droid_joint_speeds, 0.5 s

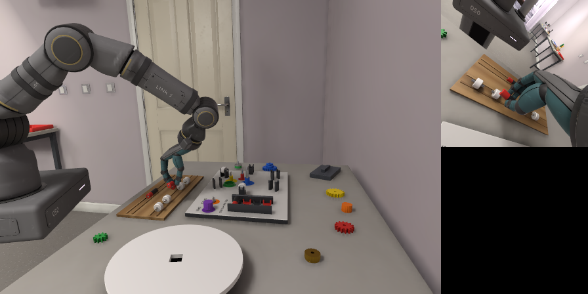R joints 12 46 20 82 8 83 -143, 440 68 68, -1 -1 -100, -83 56 0, 9, tips 13 29 104, 20 50 105, 6 50 105. Torso joints 582. Base. Camera 502 -658 319, 10 97 -22, 99 -11 -5

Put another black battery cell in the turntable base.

[0.20, -0.03, -0.16, 0.00, 0.60, -0.56, 0.78, 1.00, 0.000, 0.000, 0.000, 0.000, 0.000, 0.000, 0.000, 0.000, 0.000, -0.001, 0.000, 0.000, 0.000]
